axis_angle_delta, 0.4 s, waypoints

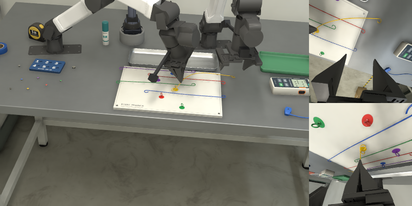R 362 134 844, -21 41 -89, -64 -75 -19, 0. L 397 296 911, 5 -3 -100, 2 100 -3, 75. Camera 1633 -139 1714, -79 12 -60, 12 99 3

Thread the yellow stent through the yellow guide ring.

right position: -0.3 0.6 -0.1; rotation: -0.10 0.19 -0.98 1.3
